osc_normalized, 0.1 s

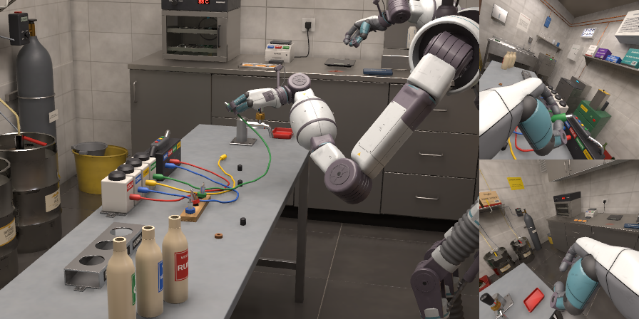R 601 -424 1186, 48 43 -76, 67 -75 0, 14, tips 24 34 133, 26 82 135, 9 54 92. L 762 298 1034, 86 16 -49, 8 -98 -17, 4, tips 24 -39 133, 27 -71 135, 9 -56 78. Base. Camera -393 2462 1586, 44 -85 -28, -89 -46 1

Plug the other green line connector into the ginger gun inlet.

[0.000, 0.000, 0.000, 0.000, 0.000, 0.000, 0.77, 0.000, 0.000, 0.000, 0.000, 0.000, 0.000, 0.000, 0.000, 0.000, 0.074, -0.017, -0.037, -0.012, 0.032, 0.077, 1.00, 0.000, -0.012, -0.006, 0.006, 0.013, -0.006, 0.000, 0.000, 0.000, 0.000, 0.000, 0.000]
